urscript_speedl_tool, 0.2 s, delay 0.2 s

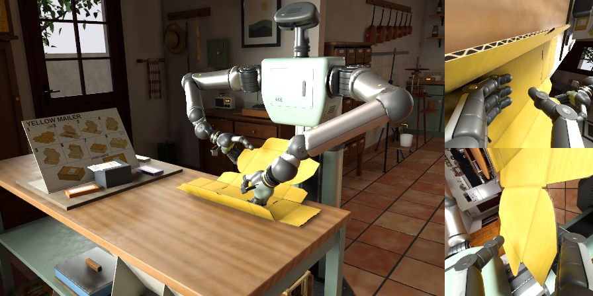R 100 406 1466, 82 35 -45, -14 88 45, 50, tips 0 -35 145, 23 38 147, 0 33 147, -23 33 147. L 71 475 1169, -44 62 65, -33 -78 53, 27, tips 0 25 145, 23 -21 146, 0 -20 146, -23 -19 146. Base. Camera 510, -1 25 97, 100 3 0

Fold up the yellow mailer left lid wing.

speedl(in_tool([0.090, -0.145, -0.069, -0.13, 0.01, 0.76]), a=5) # right
rq_move(155) # right
set_thumb([0.000, 0.000, 0.000]) # right
set_index([0.000, -0.008, -0.001]) # right
set_middle([0.000, 0.000, 0.000]) # right
set_ring([0.000, 0.000, 0.000]) # right
speedl(in_tool([0.000, 0.000, 0.000, 0.00, 0.00, 0.00]), a=5) # left
rq_move(178) # left
set_thumb([0.000, 0.000, 0.000]) # left
set_index([0.000, 0.000, 0.000]) # left
set_middle([0.000, 0.000, 0.000]) # left
set_ring([0.000, -0.006, 0.001]) # left
set_base([0.000, 0.000, 0.00])
